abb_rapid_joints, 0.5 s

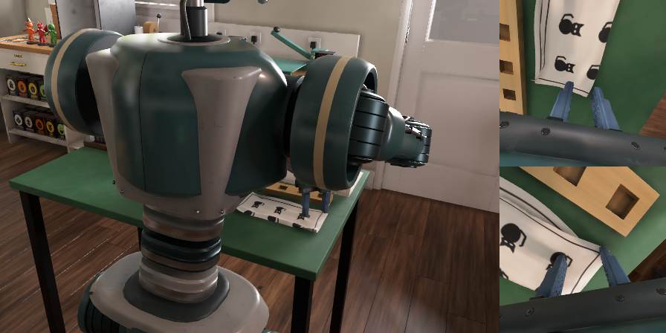R joints 68 14 -95 65 73 -72 7, 517 -67 14, 1 -1 -100, 73 -68 2, 49. L joints 74 30 -97 97 72 -77 -20, 447 102 78, 5 0 -100, -100 0 -5, 28. Torso joints 459. Base. Camera -522 -348 634, 82 38 -42, 43 -90 2
T_ROB_R: MoveAbsJ [68.1,13.9,-94.8,64.8,73.4,-72.3,7.3], vmax, fine, tool0;
T_ROB_R: g_MoveTo 49.0;
T_ROB_L: MoveAbsJ [74.4,30.3,-96.9,97.2,71.8,-76.5,-19.8], vmax, fine, tool0;
T_ROB_L: g_MoveTo 28.1;
Set_torso [458.8];
Set_base [0.0,0.0,0.0];

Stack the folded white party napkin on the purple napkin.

T_ROB_R: MoveAbsJ [68.0,13.7,-94.8,63.5,73.4,-72.3,6.3], vmax, fine, tool0;
T_ROB_R: g_MoveTo 54.0;
T_ROB_L: MoveAbsJ [74.4,30.2,-96.9,97.1,71.9,-76.5,-19.8], vmax, fine, tool0;
Set_base [-0.1,-0.1,0.0];
